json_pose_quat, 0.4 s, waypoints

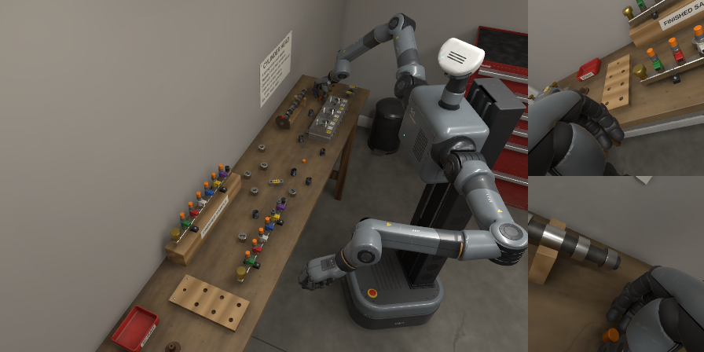R 312 -688 22, 0 1 -100, 56 -83 -1, 24, tips 17 27 124, 25 68 125, 6 66 125, -13 40 66. L 560 464 161, 0 0 -100, -100 7 0, 41, tips 17 -18 124, 26 -75 124, 6 -76 125, -13 -40 67. Base. Camera 770 1046 1194, -6 -71 -71, -100 9 0
{"right": {"position": [0.312, -0.688, 0.022], "rotation": [0.007, -0.955, -0.295, -0.003], "gripper": 0.024, "thumb": [0.017, 0.027, 0.124], "index": [0.025, 0.068, 0.125], "middle": [0.006, 0.066, 0.125], "ring": [-0.013, 0.040, 0.066]}, "left": {"position": [0.560, 0.464, 0.161], "rotation": [0.002, 0.684, -0.730, -0.001], "gripper": 0.041, "thumb": [0.017, -0.018, 0.124], "index": [0.026, -0.075, 0.124], "middle": [0.006, -0.076, 0.125], "ring": [-0.013, -0.040, 0.067]}, "base": [0.000, 0.000, 0.000]}

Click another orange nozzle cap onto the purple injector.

{"right": {"position": [0.312, -0.689, 0.016], "gripper": 0.008, "thumb": [0.017, 0.035, 0.124], "index": [0.025, 0.060, 0.125], "middle": [0.006, 0.057, 0.124]}, "left": {"position": [0.560, 0.464, 0.162], "middle": [0.006, -0.076, 0.124], "ring": [-0.013, -0.040, 0.066]}}
